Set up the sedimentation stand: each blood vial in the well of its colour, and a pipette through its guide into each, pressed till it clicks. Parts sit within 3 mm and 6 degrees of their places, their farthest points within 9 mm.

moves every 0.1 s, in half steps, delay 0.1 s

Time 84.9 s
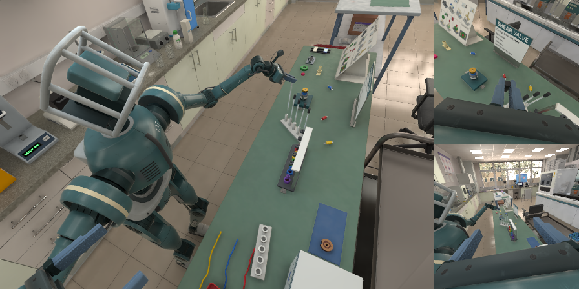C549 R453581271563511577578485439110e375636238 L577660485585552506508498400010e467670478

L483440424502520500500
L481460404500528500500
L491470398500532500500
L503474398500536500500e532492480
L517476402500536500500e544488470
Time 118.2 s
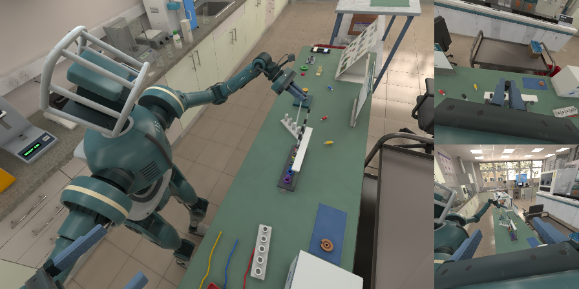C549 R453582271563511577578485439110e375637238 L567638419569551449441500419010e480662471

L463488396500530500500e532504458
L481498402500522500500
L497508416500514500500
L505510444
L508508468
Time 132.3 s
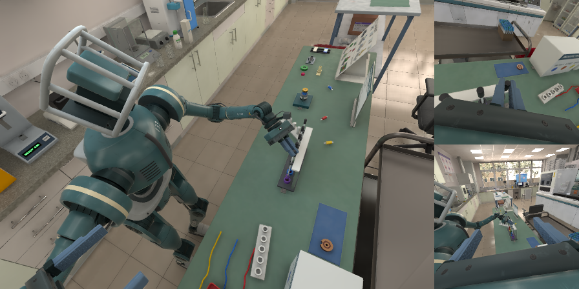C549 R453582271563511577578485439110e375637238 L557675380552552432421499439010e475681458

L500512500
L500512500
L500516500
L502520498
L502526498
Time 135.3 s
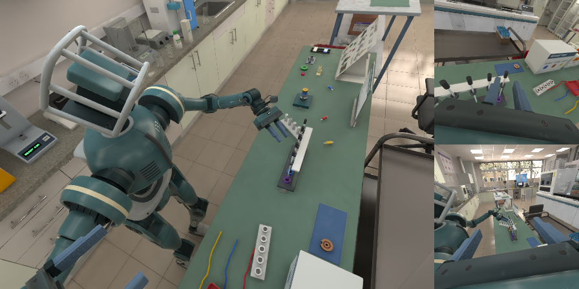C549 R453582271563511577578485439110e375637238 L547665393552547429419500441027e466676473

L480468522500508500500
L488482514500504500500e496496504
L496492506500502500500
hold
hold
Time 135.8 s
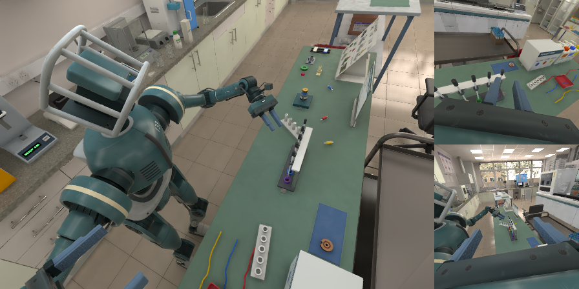C549 R453582271563511577578485439110e375637238 L540655400546547425414500448027e464672478

hold
hold
hold
hold
hold
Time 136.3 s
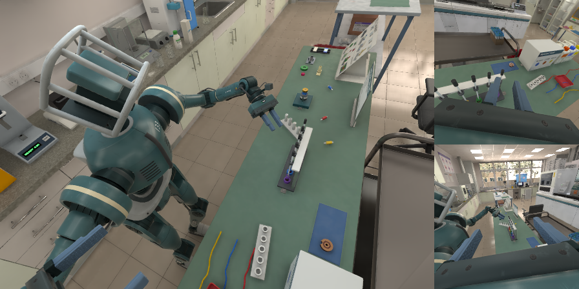C549 R453582271563511577578485439110e375637238 L541656400546547425414500448027e465672477

hold
hold
hold
hold
hold
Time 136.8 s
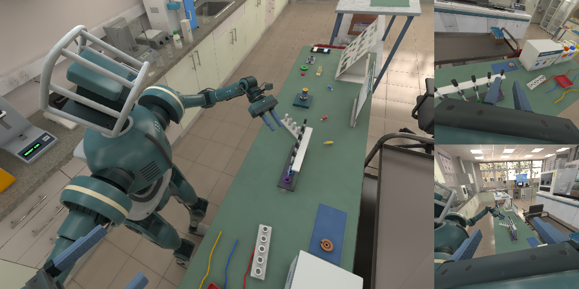C549 R453582271563511577578485439110e375637238 L541656400546547425414500448027e465672477

done
